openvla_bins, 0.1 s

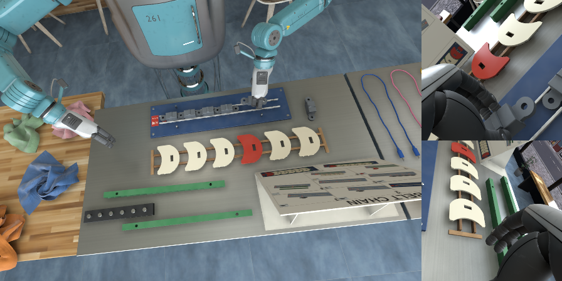R -360 -11 673, 10 37 92, 86 43 -26, 56, tips 15 11 124, 22 82 126, 4 82 125. L 164 -156 753, 9 24 97, 1 -97 24, 23, tips 15 -28 124, 21 -65 125, 5 -66 125. Base. Camera 736, -10 -37 -93

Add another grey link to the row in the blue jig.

128 128 128 128 128 128 149 128 128 128 128 128 128 128 128 128 127 128 128 128 128 128 21 128 128 128 128 128 128 128 128 128 128 128 128
